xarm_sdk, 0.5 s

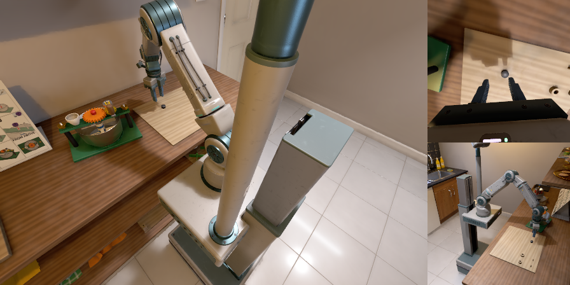R 604 -104 90, 0 0 -100, 29 -96 0, 43. Base. Camera -166 336 678, 43 -52 -74, -72 -69 6
arm.set_servo_cartesian([603.8, -103.8, 90.5, 179.9, 0.1, 16.7])
arm.set_gripper_position(333)
base.move(0.0, 0.0, 0.0)

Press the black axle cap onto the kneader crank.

arm.set_servo_cartesian([604.3, -122.9, 68.6, 179.7, 0.0, 16.7])
